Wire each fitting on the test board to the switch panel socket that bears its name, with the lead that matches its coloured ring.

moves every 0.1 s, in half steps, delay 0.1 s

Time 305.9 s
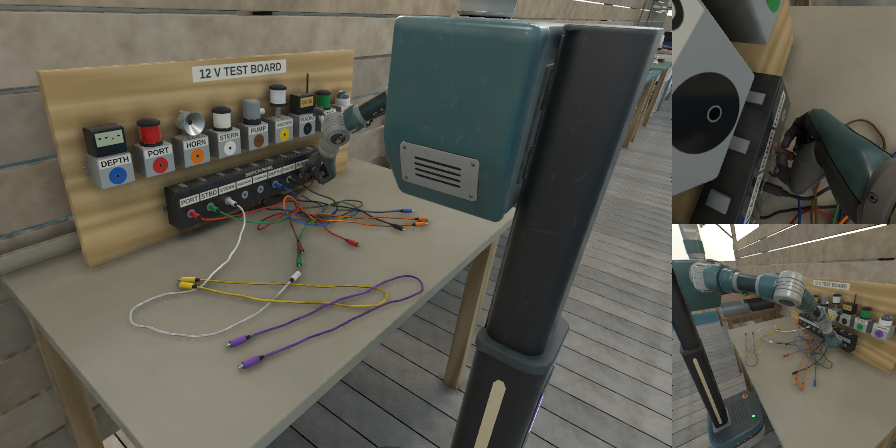C528 R478622561429570505553550568001t517533608i519556609m506543569r490540562l479539556e561530516

Rt505531473m500500497l500500498
Rm500500497r500500497l500500498
hold
R502504499501496502500m500501498r499501498l500501498
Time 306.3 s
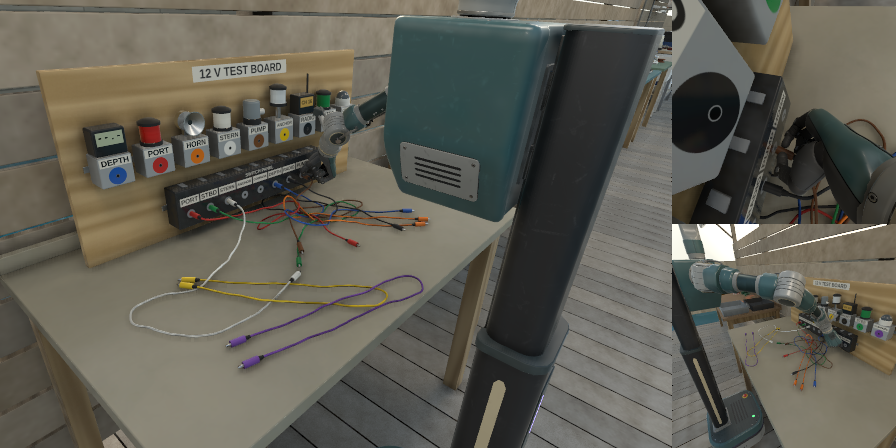C528 R478622561429570505553550568001t517534608i519556609m506543565r491540558l479539553e561530516

R500510497502494503500
R496508498502494503500
R493506501m500501499r500502499l500501499
R488502502
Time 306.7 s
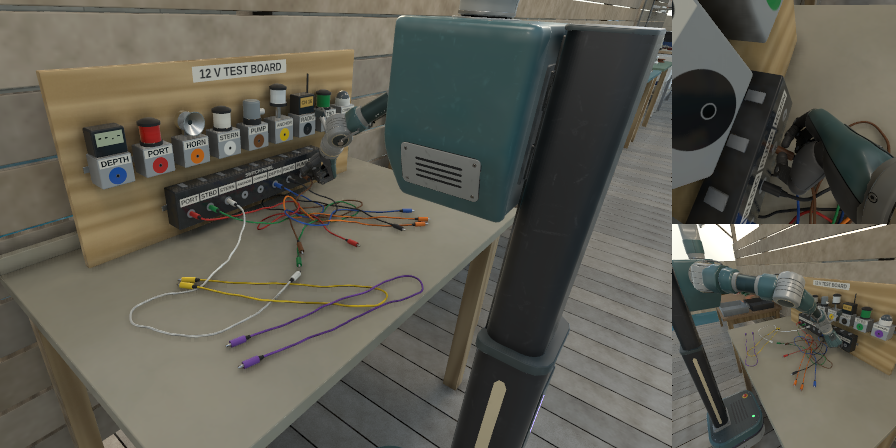C528 R478623561427568503550550571001t517534608i519556608m506544564r490541557l479540551e562530516

R484500502
hold
hold
R487502503500500500500i507470475l500501500
R486504501
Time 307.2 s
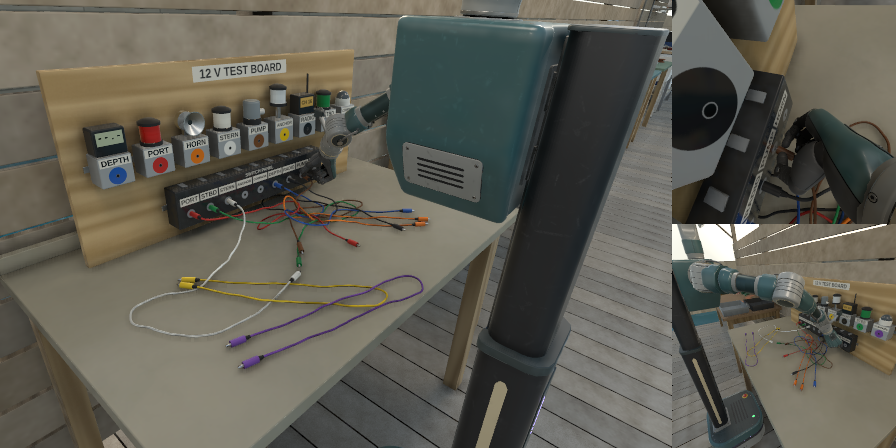C528 R478623561428569503550550571001t517534608i519556608m506545563r490543556l478541551e561531516

R481502502
R480502503
R477502503
R475500504
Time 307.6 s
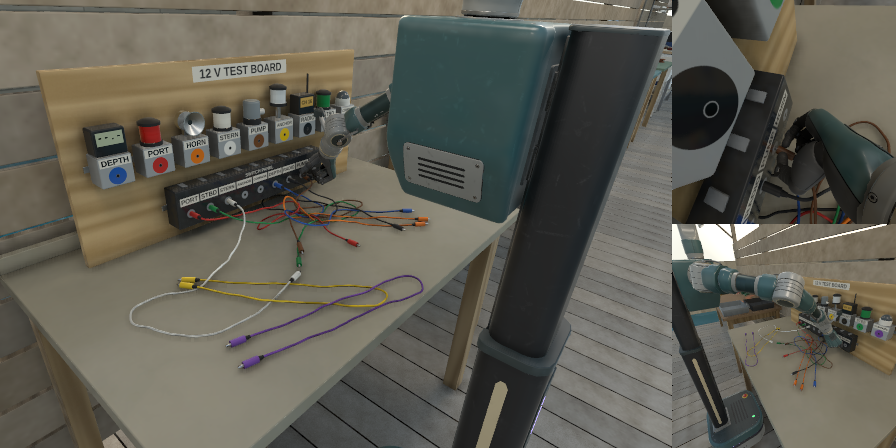C528 R477623561428569503551550571001t517534608i519556608m506545563r490543556l478542551e561531516

R477500503
hold
hold
hold
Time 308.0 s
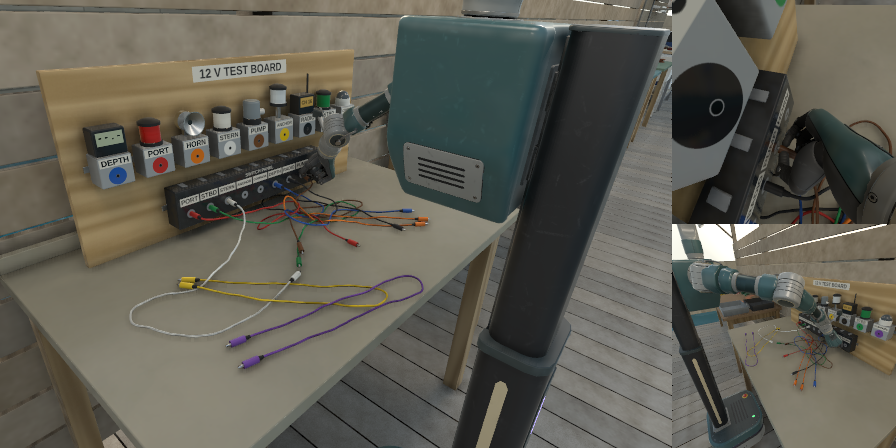C528 R477623561428569504551549570001t516536607i518558608m506545563r490543556l478542551e560531516

R481500505
hold
R479498506
R477498506
R475498507t507529476i508469473
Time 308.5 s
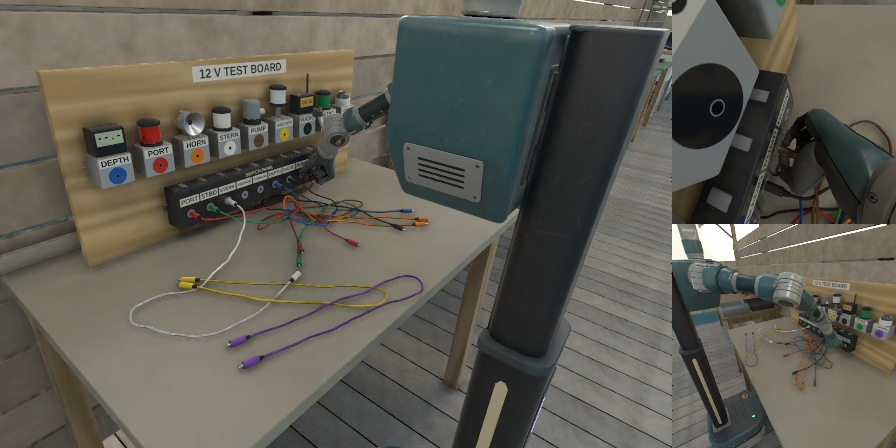C528 R477623561428569503551550570000t515536606i518558609m506545563r490543556l478542551e560531516

R478496507
Rt507527479
hold
hold
